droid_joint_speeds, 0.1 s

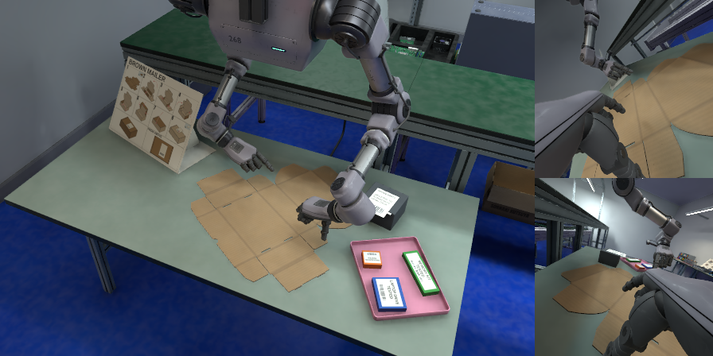R joints -55 -4 110 56 -74 -97, -56 -71 67, -27 34 -90, 29 92 26, 71, tips 15 -12 123, 26 104 124, 5 43 74, -11 40 66, -27 38 59. L joints -34 16 111 65 -87 -113, 120 195 76, 2 -26 -96, 32 91 -24, 71, tips 15 12 123, 26 -104 124, 5 -43 74, -11 -40 67, -27 -38 59. Torso joints 657. Base. Camera 1083 508 1112, -69 -33 -65, -44 90 1

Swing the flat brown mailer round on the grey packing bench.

[0.00, -0.01, 0.00, 0.00, 0.00, 0.00, 0.26, 0.000, 0.000, 0.000, 0.000, 0.000, 0.000, 0.000, 0.000, 0.000, 0.000, 0.000, 0.000, 0.000, 0.000, 0.000, 0.03, 0.00, -0.06, 0.02, 0.01, -0.04, 0.26, 0.000, 0.000, 0.000, 0.000, 0.000, 0.000, 0.000, 0.000, 0.000, 0.000, 0.000, 0.000, 0.000, 0.000, 0.000, 0.000, 0.000, 0.000, 0.00]
